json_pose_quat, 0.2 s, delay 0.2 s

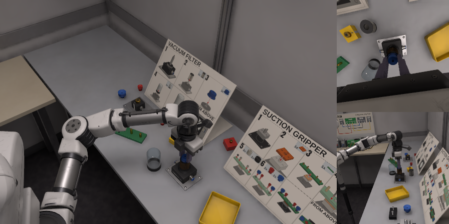R 697 250 119, 1 0 -100, 44 -90 1, 26. Camera 447 -354 1010, 20 67 -71, 96 -28 1
{"arm": {"position": [0.697, 0.250, 0.119], "rotation": [0.004, 0.974, 0.224, 0.005], "gripper": 0.026}}

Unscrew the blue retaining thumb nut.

{"arm": {"position": [0.698, 0.249, 0.119], "rotation": [0.005, 0.773, 0.634, 0.003], "gripper": 0.000}}
